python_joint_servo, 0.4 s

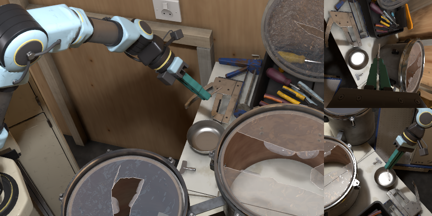R joints 4 29 20 110 106 -45 44, 756 -142 195, 47 -46 -75, 26 -74 62, 5. Torso joints 603. Camera 403 -951 1294, 17 59 -79, 89 -43 -13
arm.servo_j([0.076, 0.499, 0.356, 1.916, 1.847, -0.778, 0.763])
arm.gripper.move(0.005)
torso.move(0.603)

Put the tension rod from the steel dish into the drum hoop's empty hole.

arm.servo_j([0.093, 0.469, 0.370, 1.890, 1.758, -0.828, 0.289])
arm.gripper.move(0.000)
